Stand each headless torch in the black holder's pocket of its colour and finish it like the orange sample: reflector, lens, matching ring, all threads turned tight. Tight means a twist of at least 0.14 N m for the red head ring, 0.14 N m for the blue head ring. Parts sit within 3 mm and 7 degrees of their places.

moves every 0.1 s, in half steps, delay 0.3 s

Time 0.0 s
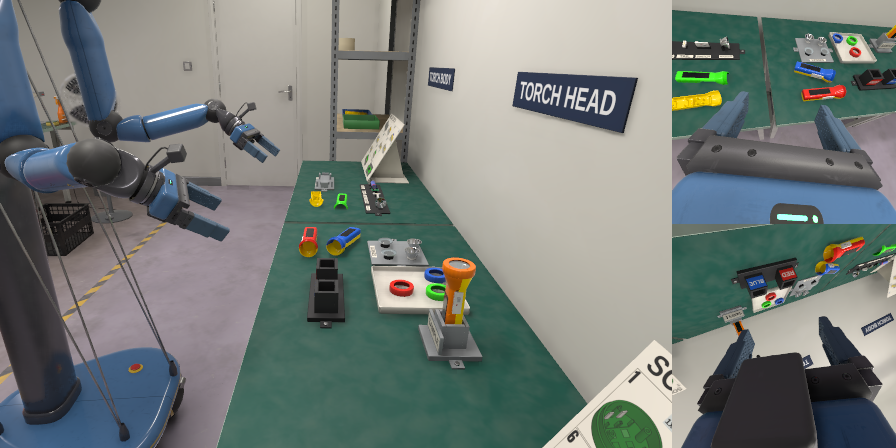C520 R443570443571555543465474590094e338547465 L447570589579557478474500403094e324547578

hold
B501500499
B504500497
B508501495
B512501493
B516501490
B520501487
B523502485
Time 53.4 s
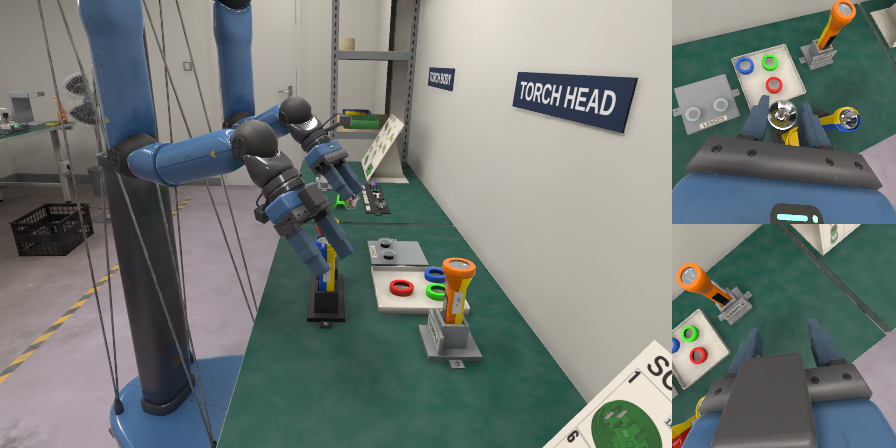C520 R498574403558574466450500414066e397544463 L509569483559573466450501413041e428544566

L494504495498504501500
hold
hold
L490508507
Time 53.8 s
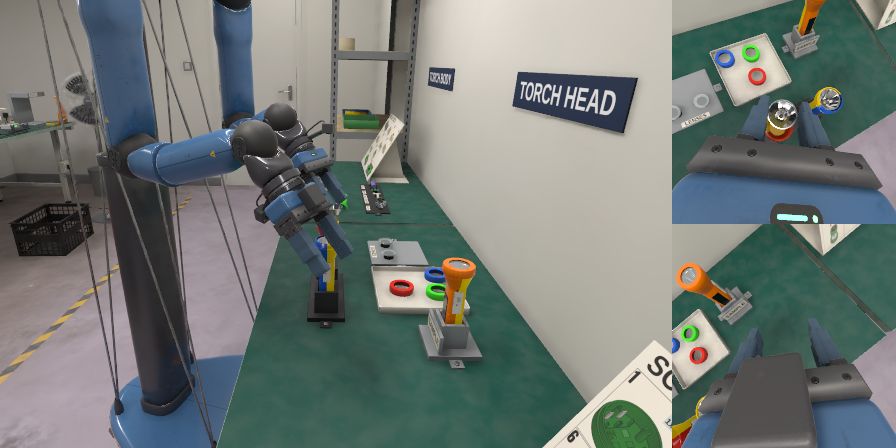C520 R498574403558574466450500414066e397544463 L499572476556573461443501418041e427544567

L481518514
L484526511
L492532507
L497528503
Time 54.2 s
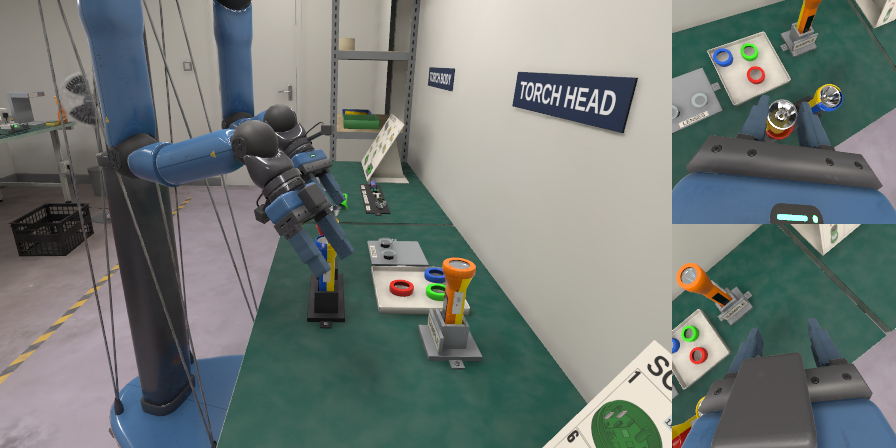C520 R498574403558574467450500414066e397544463 L497574477555573460441500419041e427544568

L500518500501500502512
L500508500
hold
L500500500
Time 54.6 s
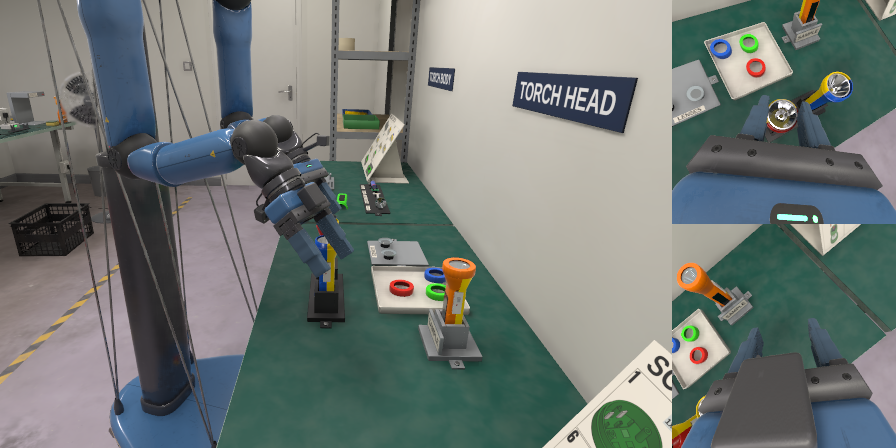C520 R498574403558574466450500414066e397544463 L495580478555573460441500419041e425544571

hold
hold
hold
hold
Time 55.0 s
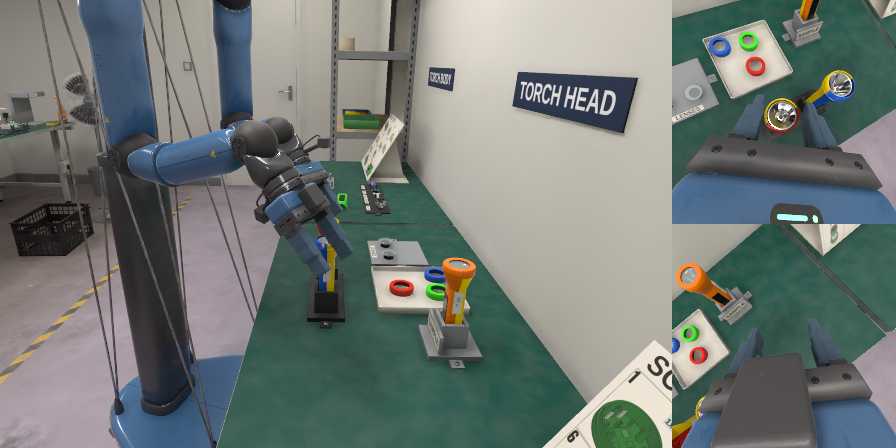C520 R498574403558574467450500414066e397544463 L496581478555573460441500419053e425544571

L500480500
L501462504500498500500
L512468519502494499500
L524486539502488499500
L539504561500480500500
L553516580500476500500
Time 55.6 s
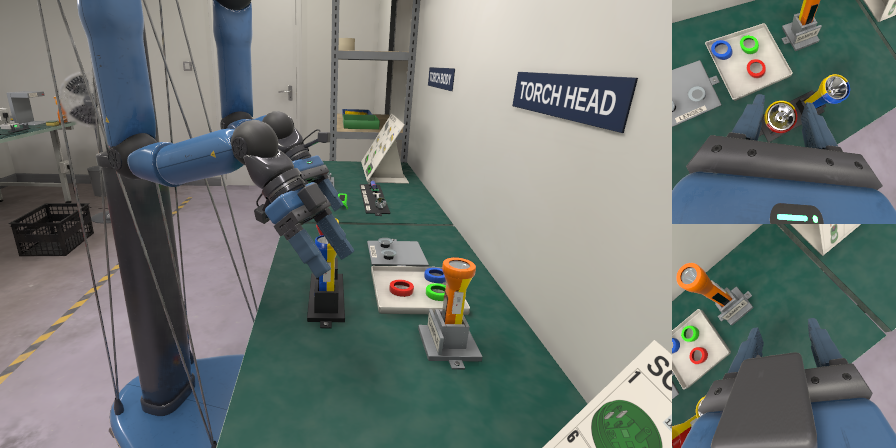C520 R498574403558574467450500414066e397544463 L496577478555573460442500419053e425544571

L558524589500474500500
L556528592500472500500
L556534590502470499500
L555542588502470499500
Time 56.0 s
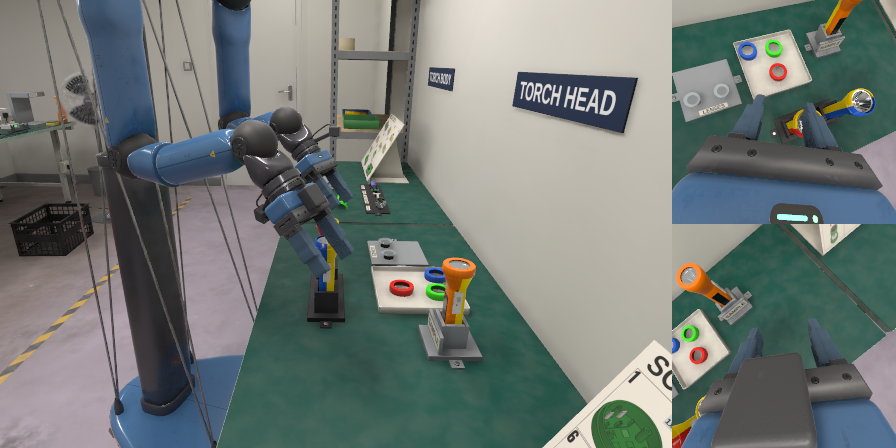C520 R498574403558574467450500414066e397544463 L504577491560574469453500412053e422544574

L552548585502472499500
L550552583502472499500
L548554580500472500500
L548558578500472500500
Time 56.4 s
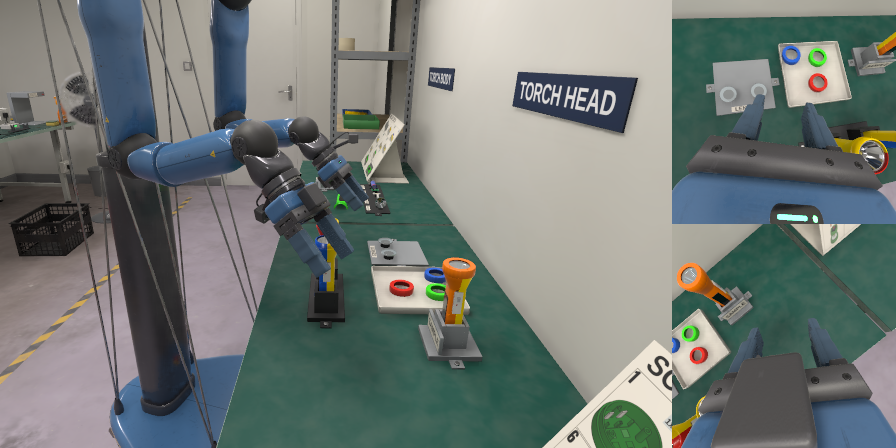C520 R498574403558574467450500414066e397544463 L515583508565574481471500404053e419544574

L545558574500476500500
L540554563500480500500
L530550539500486500500
L519542515
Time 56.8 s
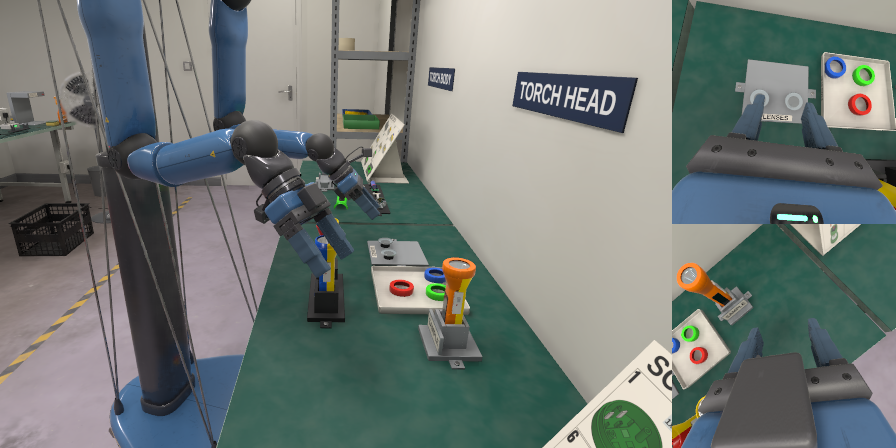C520 R498574403558574467450500414066e397544463 L528597529567574496494500400053e420544571

L509524503
hold
L500500500
hold
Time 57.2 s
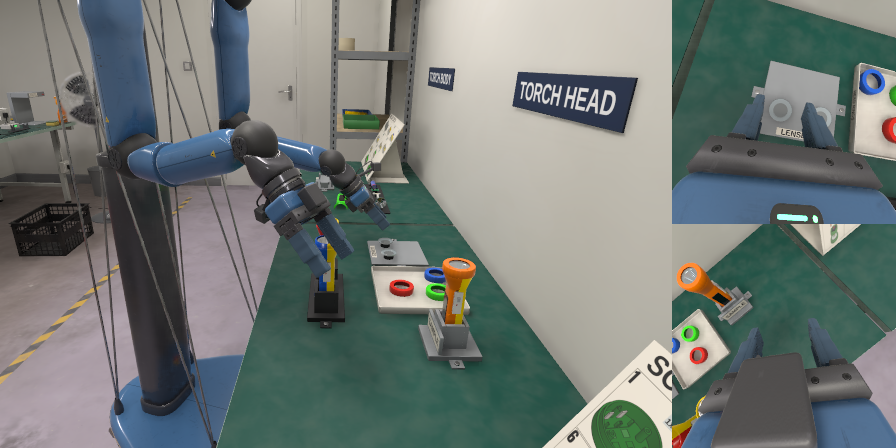C520 R498574403558574467450500414066e397544463 L535608538567574503505500400053e425544567

L500502500
L504512499
L508522500
L511532501
